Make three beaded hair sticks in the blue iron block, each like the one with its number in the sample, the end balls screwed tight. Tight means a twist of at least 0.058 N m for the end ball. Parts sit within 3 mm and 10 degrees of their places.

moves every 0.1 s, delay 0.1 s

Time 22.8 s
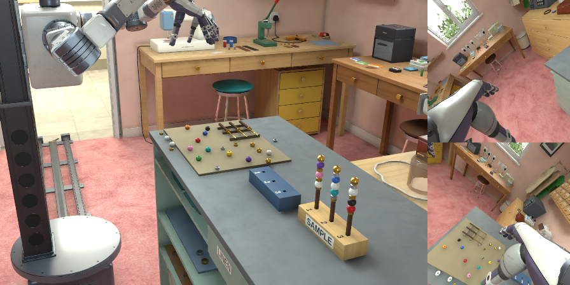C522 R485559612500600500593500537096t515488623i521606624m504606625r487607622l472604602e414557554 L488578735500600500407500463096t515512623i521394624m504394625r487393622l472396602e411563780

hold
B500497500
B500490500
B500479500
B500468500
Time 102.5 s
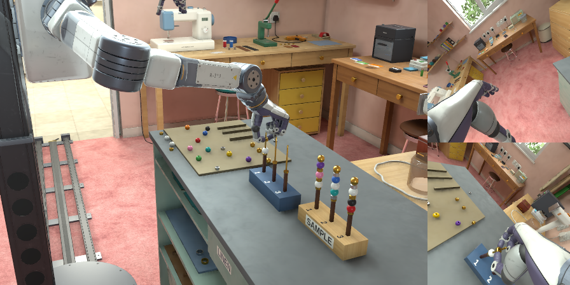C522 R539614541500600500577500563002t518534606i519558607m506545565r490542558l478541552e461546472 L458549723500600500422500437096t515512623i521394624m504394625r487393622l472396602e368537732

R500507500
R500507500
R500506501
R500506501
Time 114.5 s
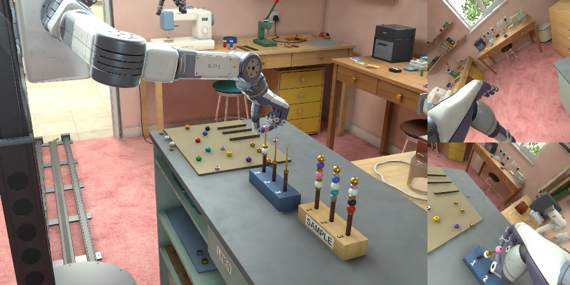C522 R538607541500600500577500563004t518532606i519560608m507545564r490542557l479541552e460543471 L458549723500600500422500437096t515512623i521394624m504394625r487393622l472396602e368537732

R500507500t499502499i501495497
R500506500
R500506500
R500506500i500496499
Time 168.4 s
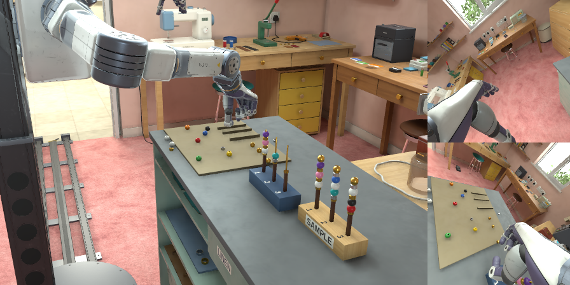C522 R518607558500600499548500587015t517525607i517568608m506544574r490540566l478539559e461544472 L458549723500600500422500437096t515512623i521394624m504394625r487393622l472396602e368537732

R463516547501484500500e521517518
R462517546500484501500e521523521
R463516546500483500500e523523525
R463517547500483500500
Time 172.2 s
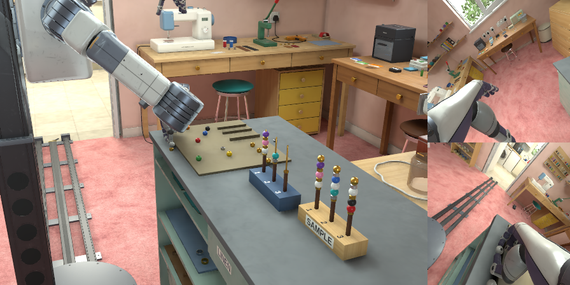C522 R462647624500600500468500595006t517531607i518561608m506543574r490540566l478539559e482584523 L458549723500600500422500437096t515512623i521394624m504394625r487393622l472396602e368537732

Rt501502498i501498498m500500498r500500498l501500499
Rm500500497r500500497l501500497
Rt501504499i501497499m500500497
Rm500500497r500500497
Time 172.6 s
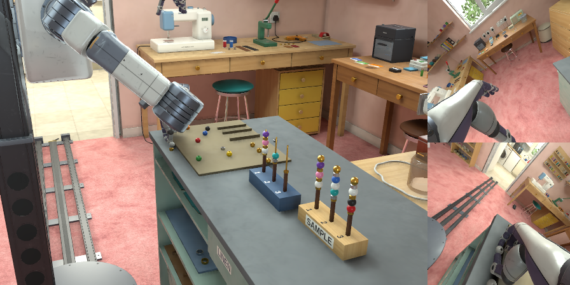C522 R462647624500600500468500595005t518532606i519560607m506544572r490540564l479539558e482584523 L458549723500600500422500437096t515512623i521394624m504394625r487393622l472396602e368537732

Rm500500497r500500497l500500498
Rt500503499i500496499m500500497l500500498
Rm500500497r500500497l500501498
hold
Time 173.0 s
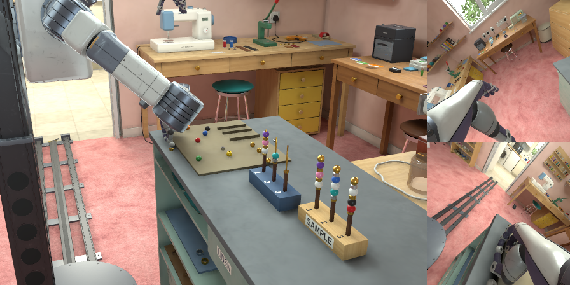C522 R462647624500600500468500595004t518532606i519560607m506544568r490540561l479539555e482584523 L458549723500600500422500437096t515512623i521394624m504394625r487393622l472396602e368537732

R500499500m500500497r500501498l500501498
R500495500
R501486500
R501476500m500501499r500501499
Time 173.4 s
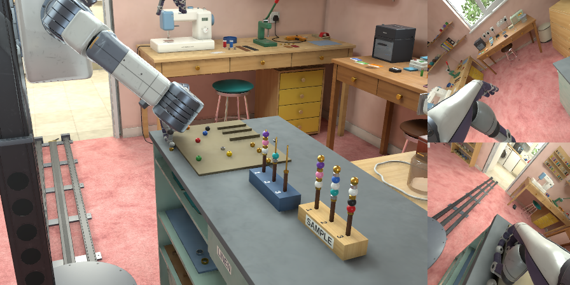C522 R462646624500600500468501595004t518532606i518560607m506544565r490541559l478541553e483583523 L458549723500600500422500437096t515512623i521394624m504394625r487393622l472396602e368537732

R506470493500502500500
R515469481500506500500
R525471469500511500500
R532477460500514500500
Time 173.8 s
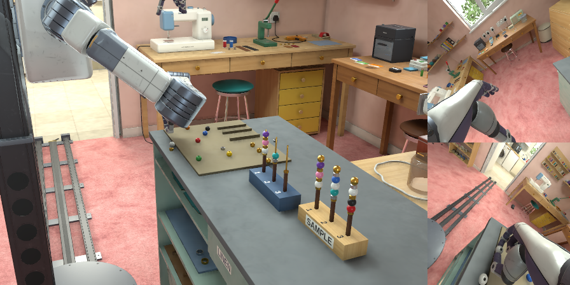C522 R464636622501600500471500596004t518532607i518560608m506545564r490542558l478541553e484579519 L458549723500600500422500437096t515512623i521394624m504394625r487393622l472396602e368537732

R535480456500515500500
R536481454500516501500
R536481455500516501500
R536482455500516500500e483469459
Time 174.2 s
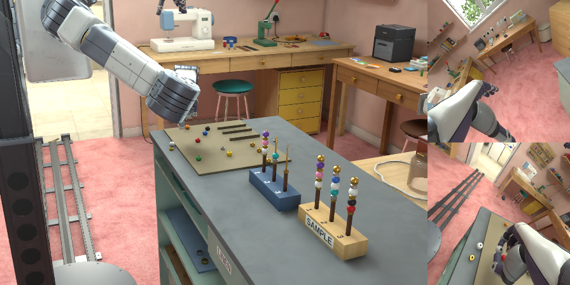C522 R477628606500600500490500599004t518532607i518560608m506545564r490542558l478541552e481570501 L458549723500600500422500437096t515512623i521394624m504394625r487393622l472396602e368537732

R537481455500516500500
R536481455500516500500
R536481455500516500500
R536482454500516500500
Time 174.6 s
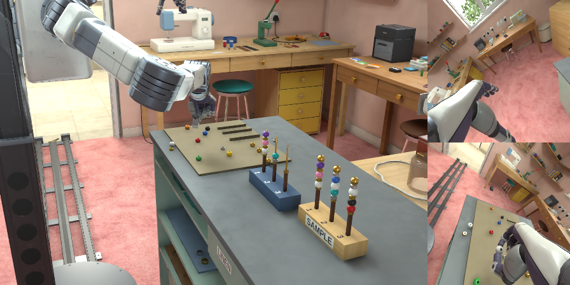C522 R490622592500600500508500600004t518532607i518560607m506545564r490542558l478541552e474558486 L458549723500600500422500437096t515512623i521394624m504394625r487393622l472396602e368537732

R537481454500516500500
R536481455499516500500
R537481455499516500500
R536482454500516500500
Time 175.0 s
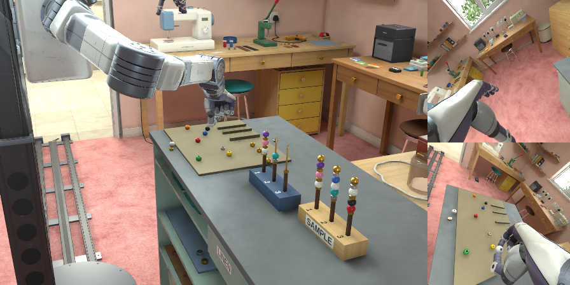C522 R505613573500600500531500595004t518532607i518560607m506545564r490542558l478541552e466549476 L458549723500600500422500437096t515512623i521394624m504394625r487393622l472396602e368537732

R537482454500516500500
R536481454500516500500
R537481455500516500500
R536481455500516500500
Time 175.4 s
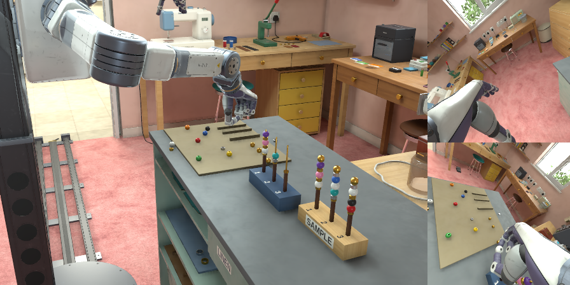C522 R520606556500600500550500586004t518532607i518560607m506545564r490542558l478541552e460542471 L458549723500600500422500437096t515512623i521394624m504394625r487393622l472396602e368537732

R537481455499516500500
R536481455499516500500
R533483458500515499500
R529487463500513499500
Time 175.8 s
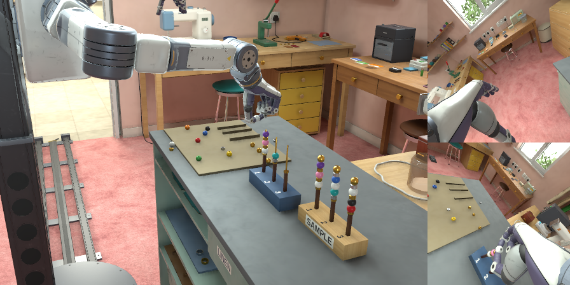C522 R532600541500600500565500576004t518532607i518560607m506545564r490542558l478541552e456539469 L458549723500600500422500437096t515512623i521394624m504394625r487393622l472396602e368537732

R522495473500510500500
R515506482499506500500
R508514491499503500500
R503517496
